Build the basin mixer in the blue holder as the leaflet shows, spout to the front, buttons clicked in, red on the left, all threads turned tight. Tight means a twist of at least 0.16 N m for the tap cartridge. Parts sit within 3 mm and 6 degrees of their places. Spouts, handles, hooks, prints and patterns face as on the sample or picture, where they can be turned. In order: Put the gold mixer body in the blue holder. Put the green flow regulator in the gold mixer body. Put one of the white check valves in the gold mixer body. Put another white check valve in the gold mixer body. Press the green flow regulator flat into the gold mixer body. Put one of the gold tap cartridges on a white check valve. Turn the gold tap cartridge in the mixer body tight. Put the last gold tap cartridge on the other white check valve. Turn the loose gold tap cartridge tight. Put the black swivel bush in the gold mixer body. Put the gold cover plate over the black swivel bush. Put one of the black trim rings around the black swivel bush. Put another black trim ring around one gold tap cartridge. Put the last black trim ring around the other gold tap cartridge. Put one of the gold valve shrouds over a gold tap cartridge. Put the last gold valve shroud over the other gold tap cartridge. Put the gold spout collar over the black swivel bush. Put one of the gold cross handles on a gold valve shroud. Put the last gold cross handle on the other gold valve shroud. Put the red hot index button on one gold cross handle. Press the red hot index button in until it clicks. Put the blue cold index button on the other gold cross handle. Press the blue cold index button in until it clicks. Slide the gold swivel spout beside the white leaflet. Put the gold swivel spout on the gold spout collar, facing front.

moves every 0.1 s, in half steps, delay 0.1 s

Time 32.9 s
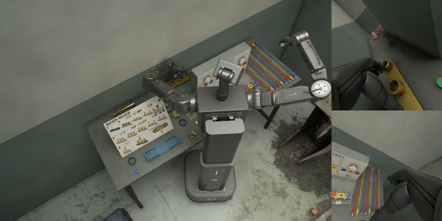C558 R654805531500600500498500600080t513490603i518589604m503590605r489590602l476588586e673785439 L499909573500600500414500449080t513509604i518412605m503411605r489411602l477413586e448832504

L502406484490490502500t500495500i500505500m500505500r500504500l500502501e482438493
L504412475481482505500t500496500i500503500r500503500l500502501e487430494
L503434467475474506500t500488501i500506501m500502501e493440499
L502460466471470507500t500499500i500501500m500502500
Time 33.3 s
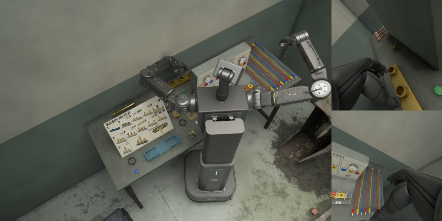C558 R654805531500600500498500600080t513490603i518589604m503590605r489590602l476588586e673785439 L500894570498600494418495444065t513499604i517422605m503420605r489421602l477420590e445823503

L501476467473466509500t500502500
L500486472476464511500
L499492476480462512500
L498494480483460512500t500501500
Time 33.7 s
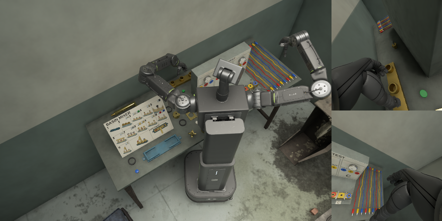C558 R654805531500600500498500600080t513490603i518589604m503590605r489590602l476588586e673785439 L500890565496597478431481430063t512499605i517423605m503422605r489422602l477421590e445815503

L498496483486458512500
L496498486488458511500
L496498489493458512500e508488506
L495498493497456510500e506492505
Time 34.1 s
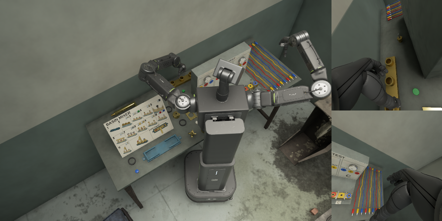C558 R654805531500600500498500600080t513490603i518589604m503590605r489590602l476588586e673785439 L500889562496595469452471417064t512499605i517423605m503422605r489422602l477421590e446810504

L496498499500456510500e503498502
L496498502502456510500e500504500
L495498503505456507500
L495498506508456506500
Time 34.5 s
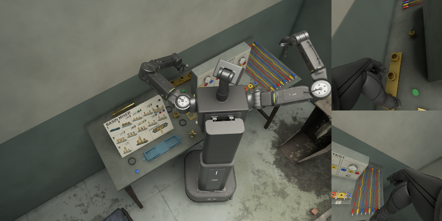C558 R654805531500600500498500600080t513490603i518589604m503590605r489590602l476588586e673785439 L499889562499595468477468408064t512499605i517423605m503422605r489422602l477421590e447810504

L495498509512456504500
L497498510513456503500
L499498514516458500500
L498500516518458499500
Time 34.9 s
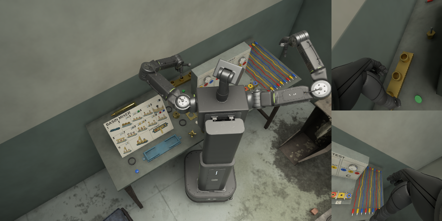C558 R654805531500600500498500600080t513490603i518589604m503590605r489590602l476588586e673785439 L499889563503596473499473404064t512499605i517423605m503422605r489422602l477421590e447810504

L499504517520460498500
L499506517521460496500
L499512517523462493500
L501520518525462492500e508520509
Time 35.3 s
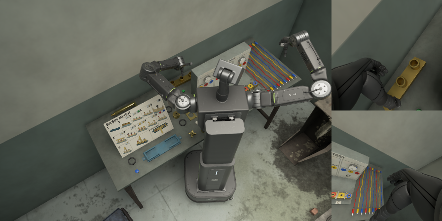C558 R654805531500600500498500600080t513490603i518589604m503590605r489590602l476588586e673785439 L499890568510599487526485404064t512499605i517423605m503422605r489422602l477421590e447811505

L501532518526464490500
L500560516522470492500
L500582513516476493500
L499586507511486496500
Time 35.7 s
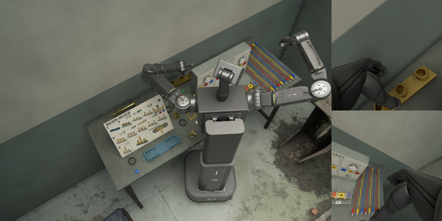C558 R654805531500600500498500600080t513490603i518589604m503590605r489590602l476588586e673786439 L499897572516599503544496410064t512499605i517423605m503422605r489422602l477421590e449816507

L499572502
L500542497
L498520496501500498500
Le505496504
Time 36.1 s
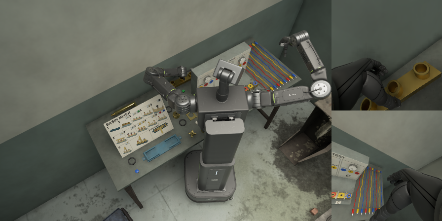C558 R654805531500600500498500600080t513490603i518589604m503590605r489590602l476588586e673786439 L499908573517598508548499412064t512499605i517423605m503422605r489422602l477421590e452825509

hold
L498498499
hold
L500500500
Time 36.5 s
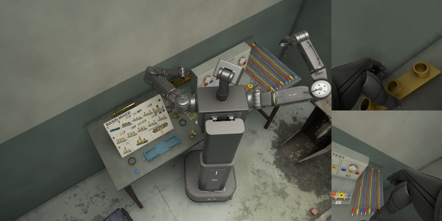C558 R654805531500600500498500600080t513490603i518589604m503590605r489590602l476588586e673785439 L499909572518598508548498412064t512499605i517423605m503422605r489422602l477421590e452825509

L500512500
L500524500
L498534499
L498540499
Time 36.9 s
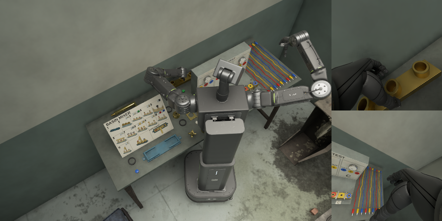C558 R654805531500600500498500600080t513490603i518589604m503590605r489590602l476588586e673785439 L500911573518598508548498412064t512499605i517423605m503422605r489422602l477421590e453826509

L498540499
L498542499
L498540499
L498536499
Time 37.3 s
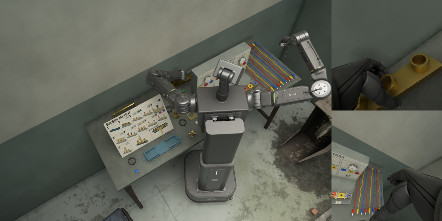C558 R654805531500600500498500600080t513490603i518589604m503590605r489590602l476588586e673785439 L499919573518598507548498412064t512499605i517423605m503422605r489422602l477421590e454831510

L497524498
hold
hold
L500500497
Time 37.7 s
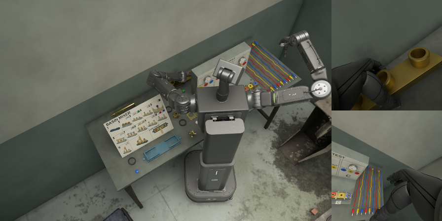C558 R654805531500600500498500600080t513490603i518589604m503590605r489590602l476588586e673785439 L499923573518598508548498412064t512499605i517423605m503422605r489422602l477421590e456834510

hold
Lt500498500i500503500m500503500r500502500l500503501
Lt500496500i500505500m500505500r500505500l500505501
Lt500496500i500505500m500505500l500504501
L498500499t500496500i500505500m500505500r500505500l500506501
Lt500496500i500505500m500505500r500505500l500506500
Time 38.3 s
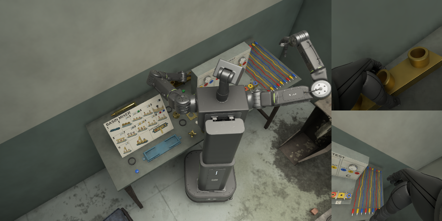C558 R654805531500600500498500600080t513490603i518589604m503590605r489590602l476588586e673785439 L499923573518598508548498412058t512497605i517426605m503426605r489425602l477425591e456834510

Lt500496500i500505500m500505500r500505500
Lt500496500i500505500m500505500r500505500l500504500
Lt500496500i500505500m500505500r500505500l500505500
Lt500493500i500504500m500502500r500506500l500503500
